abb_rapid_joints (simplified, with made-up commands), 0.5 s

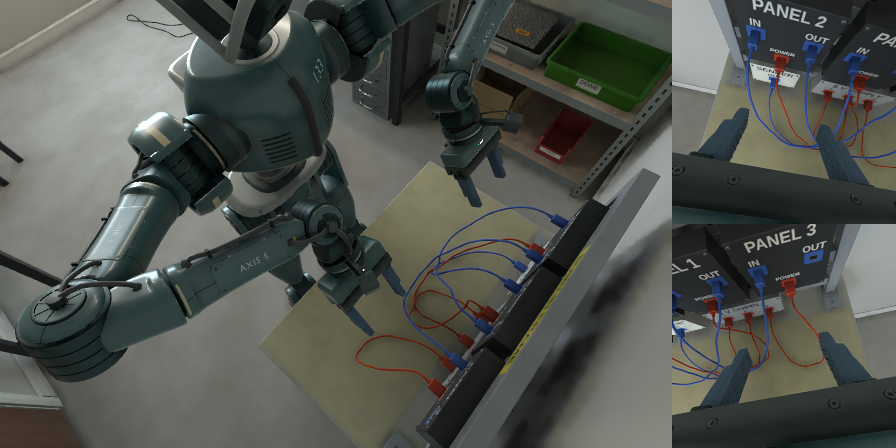R joints 122 45 -116 132 68 -70 -89, 441 -150 311, 58 2 -81, 1 -100 -1, 75. L joints 126 46 -121 133 68 -69 -89, 442 170 306, 58 2 -82, 1 -100 -1, 75. Torso joints 469. Base. Camera 541 -296 945, -37 30 -88, 74 67 -8
T_ROB_R: MoveAbsJ [122.2,45.0,-116.1,132.3,68.3,-70.0,-88.7], v10, fine, tool0;
T_ROB_R: g_MoveTo 75.1;
T_ROB_L: MoveAbsJ [125.7,46.3,-121.3,132.9,68.0,-68.7,-89.0], v10, fine, tool0;
T_ROB_L: g_MoveTo 75.1;
Set_torso [469.4];
Set_base [0.0,0.0,0.0];

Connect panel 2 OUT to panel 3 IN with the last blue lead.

Stop;
